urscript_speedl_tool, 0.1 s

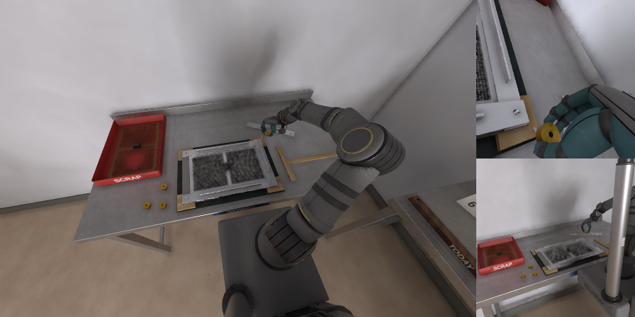R 144 559 554, 0 100 0, -72 0 70, 20, tips 14 23 104, 20 55 105, 5 55 105. Base. Head -12 54. Camera 629, 0 81 58, 100 0 0

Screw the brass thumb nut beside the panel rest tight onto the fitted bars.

speedl(in_tool([0.042, 0.033, 0.021, 0.00, 0.01, -1.17]), a=5)
rq_move(239)
set_thumb([0.000, 0.000, 0.000])
set_index([0.000, 0.000, 0.000])
set_middle([0.000, 0.000, 0.000])
set_base([0.000, 0.000, 0.00])
set_head([0.00, 0.00])
